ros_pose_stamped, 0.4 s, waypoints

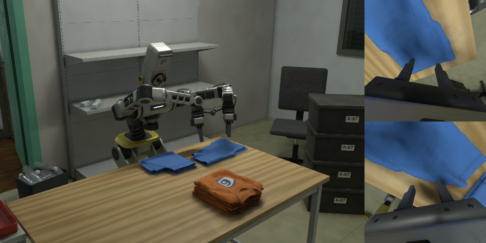R 451 30 67, 24 0 -97, 71 -68 18, 53. L 509 181 77, 7 -1 -100, -74 67 -6, 52. Base. Camera 1819 -1321 778, -71 63 -30, 66 75 0
right_pose: {position: {x: 0.4510, y: 0.0296, z: 0.0669}, orientation: {x: 0.910, y: 0.398, z: 0.110, w: 0.050}}
right_gripper: {position: 0.0526}
left_pose: {position: {x: 0.5089, y: 0.1813, z: 0.0773}, orientation: {x: -0.406, y: 0.913, z: -0.020, w: 0.032}}
left_gripper: {position: 0.0523}
base: {forward: 0.0000, left: 0.0000, turn_left: 0.000}

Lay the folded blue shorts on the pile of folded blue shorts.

right_pose: {position: {x: 0.4599, y: 0.0651, z: 0.0654}, orientation: {x: 0.974, y: 0.192, z: 0.119, w: 0.027}}
left_pose: {position: {x: 0.5691, y: 0.1532, z: 0.0742}, orientation: {x: -0.198, y: 0.980, z: -0.001, w: 0.004}}
base: {forward: -0.0002, left: 0.0000, turn_left: 0.000}
